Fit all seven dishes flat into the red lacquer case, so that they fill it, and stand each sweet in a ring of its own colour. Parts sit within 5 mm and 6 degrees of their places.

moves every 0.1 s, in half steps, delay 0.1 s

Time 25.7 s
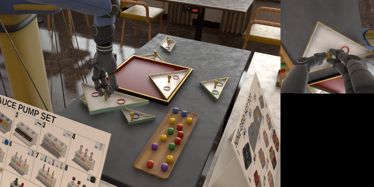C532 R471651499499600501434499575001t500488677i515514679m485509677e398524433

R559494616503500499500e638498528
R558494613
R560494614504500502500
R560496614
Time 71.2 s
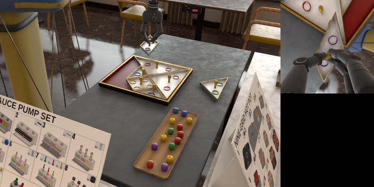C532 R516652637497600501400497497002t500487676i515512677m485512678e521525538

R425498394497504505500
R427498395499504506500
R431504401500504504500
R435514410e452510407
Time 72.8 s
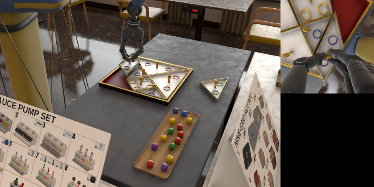C532 R491662600494600502400494503002t500487676i515512677m485512678e506532502

R496504503
R496508503
R497510501
R499512502
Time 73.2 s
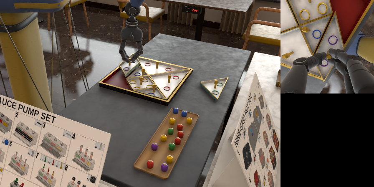C532 R491664600497600500400497505002t500487676i515512677m485512678e507534503

R499514502
R500512504
R500508504
R500504504
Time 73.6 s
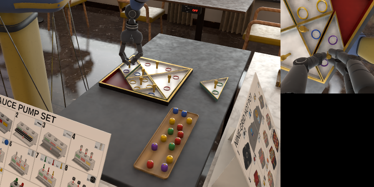C532 R491667600497600500400497505002t500487676i515512677m485512678e507536504

R500502504
R501500503
R499500502
hold
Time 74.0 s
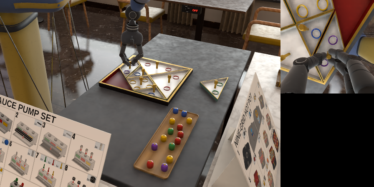C532 R491668601497600500400497505002t500487676i515512677m485512678e507537504

hold
Rt500507497i500495498m500495498
Rt500501499i500500499m500500499
Rt500494500i500506500m500506500
Rt500491501i500507501m500508501
Rt500491501i500507501m500508501
Rt500496500
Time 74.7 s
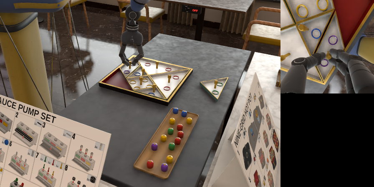C532 R491669601497600500400497505012t500482676i515517678m485516678e507538504

Rt500499500i500502500m500502500
hold
Ri500499500m500499500
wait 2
R499484502t500498500i500502500m500502500
R502466501
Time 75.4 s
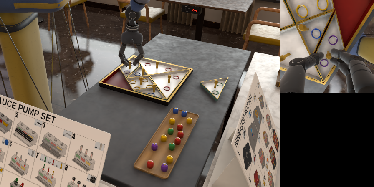C532 R491669601497600500400497505019t500478677i515520678m485520678e507538504

R519446494499498497500
R544440484498492499500e493446474
R578456469500484500500e484448465
R603480459500478500500e481462466
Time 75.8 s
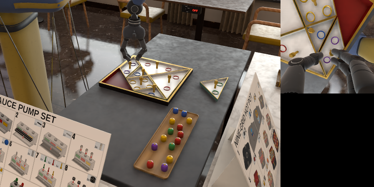C532 R496659599498600500400498502023t500476677i515522678m485522678e506530502

R612494455500474500500e483474471
R616496455501472498500e486474478
R613498455499472497500
R612496455499474497500
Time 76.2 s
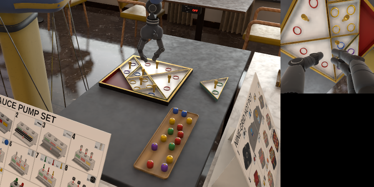C532 R519657590497600500401497484023t500476677i515522678m485522678e503523496

R612496455499474497500
R612498455499474497500
R613498455500472496500e508486511
R613496455500472496500e512482517
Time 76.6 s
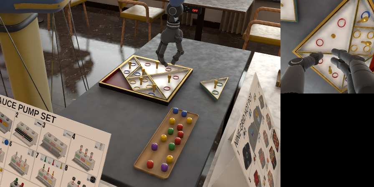C532 R543657580498600499406498465023t500476677i515522678m485522678e503520495

R612496455499474497500
R612496455499474497500
R613498455499472497500
R612498455500474496500
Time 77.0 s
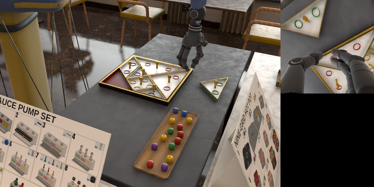C532 R568657570498600500415498447023t500476677i515522678m485522678e506517500

R605500458502478496500e524504543
R595502462499484497500
R574508472499490497500
R552516481
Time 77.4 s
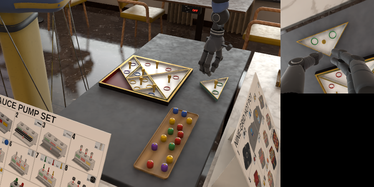C532 R590658560499600500425499434023t500476677i515522678m485522678e511517509

R525518490
R508512497
R499504502
R498500504
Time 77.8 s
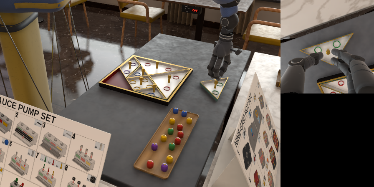C532 R598661557499600500426500433023t500476677i515522678m485522678e513520514

hold
hold
hold
R496504503t500504500i500496500m500495500
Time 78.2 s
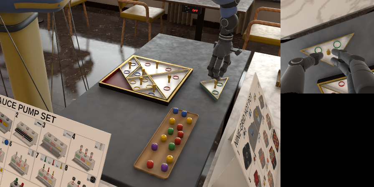C532 R598662557500600500426500433023t500476677i515522678m485522678e513520514

R495512502t500505500i500495500
R495520502t500505500i500495500m500495500
R496526503t500505500i500495500m500494500
R496526503t500505500i500495500m500494500
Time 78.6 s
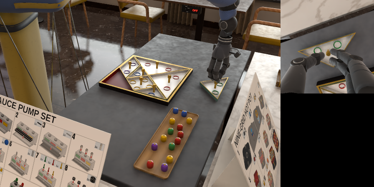C532 R598665557500600500426500433013t500481677i515517678m485517678e513522514

R497522501t500505500i500495500m500494500
R497512501t500505500i500495500m500498500
R497508501t500500499i500494500
Rt500499499i500494499m500500499
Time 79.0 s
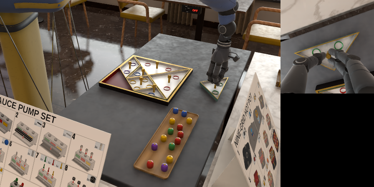C532 R598669557500600500426500433005t500485677i515512679m485513679e514526515

Rt500505498i500497498m500496498
Rt500509497i500495497m500493498
Rt500512496i500493497m500491497
Ri500493497
hold
R497496501
